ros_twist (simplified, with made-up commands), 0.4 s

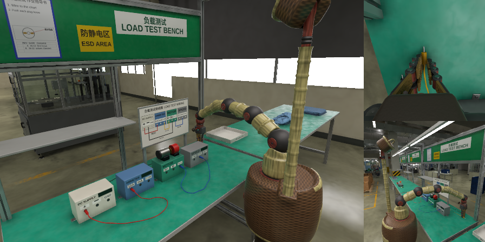R 698 -480 20, 0 -1 -100, -94 34 0, 11. Base. Camera 1 1168 785, 45 -85 -29, -89 -46 -3

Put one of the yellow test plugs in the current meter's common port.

twist: {linear: {x: -0.027, y: -0.041, z: 0.187}, angular: {x: -0.15, y: -0.32, z: 0.04}}
gripper: {position: 0.000}
cmd_vel: {linear: {x: 0.000, y: 0.000}, angular: {z: 0.000}}
